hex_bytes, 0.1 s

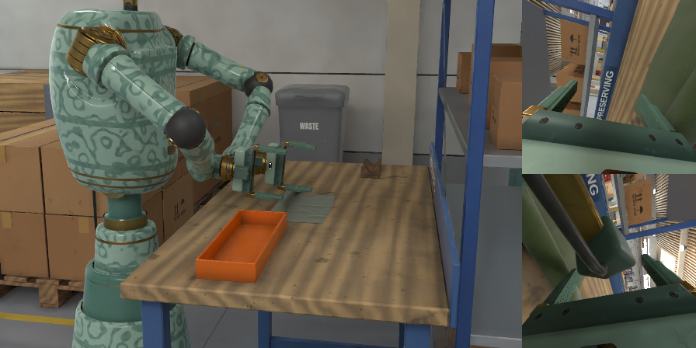R 49 395 1700, 97 8 -22, 8 -100 -1, 110. L 133 407 1823, 97 8 -21, -8 100 3, 108. Base. Camera 1359, 0 23 97, 100 0 0

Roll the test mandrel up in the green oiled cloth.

7FD7B88A68008008000007FD7D78AC800800800000800800800
